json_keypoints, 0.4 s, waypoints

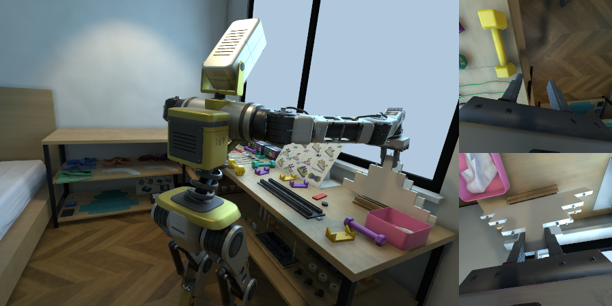R 570 -529 232, 22 -12 -97, 48 88 0, 36. L 501 330 152, 0 0 -100, -63 77 0, 50. Base. Camera -601 -466 471, 81 52 -25, 56 -83 8
{"right": {"points": [543.0, -514.1, 348.3, 556.3, -553.4, 232.3, 582.9, -504.4, 232.2]}, "left": {"points": [501.3, 329.5, 272.1, 479.1, 357.0, 152.2, 523.4, 302.8, 152.0]}, "base": [0.0, 0.0, 0.000]}

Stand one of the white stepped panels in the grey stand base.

{"right": {"points": [528.7, -475.1, 388.2, 544.4, -510.2, 272.3, 566.7, -470.0, 272.2]}, "left": {"points": [500.6, 330.7, 272.4, 478.9, 358.1, 152.4, 522.9, 303.7, 152.4]}, "base": [0.0, 0.0, 0.001]}
